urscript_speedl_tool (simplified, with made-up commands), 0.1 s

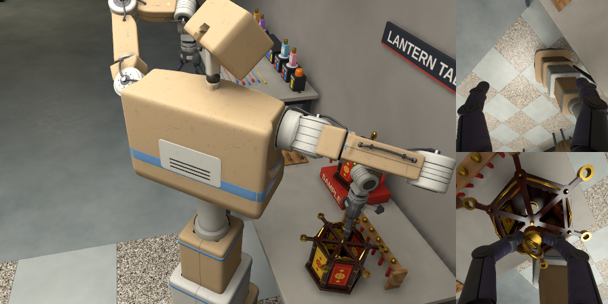R 432 976 832, 0 100 0, -41 0 -91, 22, tips 0 -19 145, 0 20 146. L -132 686 1304, 0 100 0, 90 0 -44, 126, tips 0 75 146, 0 -74 147. Base. Camera 1231, 1 62 79, 100 -2 0

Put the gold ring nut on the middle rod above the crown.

right: speedl(in_tool([-0.003, -0.005, 0.079, 0.00, 0.00, 0.00]), a=5)
right: rq_move(239)
right: set_thumb([0.000, 0.000, 0.000])
right: set_index([0.000, 0.000, 0.000])
left: speedl(in_tool([0.000, 0.000, 0.000, 0.00, 0.00, 0.00]), a=5)
left: rq_move(0)
left: set_thumb([0.000, 0.000, 0.000])
left: set_index([0.000, 0.000, 0.000])
set_base([0.000, 0.000, 0.00])
